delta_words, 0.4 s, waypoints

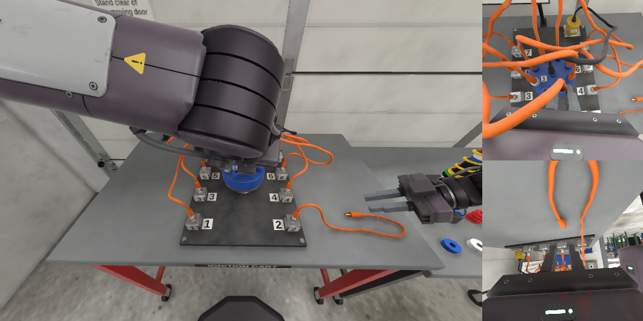R 351 379 236, -81 56 18, -22 0 -98, 24. L 25 278 291, 10 83 55, 98 0 -18, 13. Base. Head 0 43. Camera 440, 0 68 73, 100 0 0

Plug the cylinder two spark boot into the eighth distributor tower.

R left 2 away 1 L left 3 down 1 close 13 B500500500 E500500
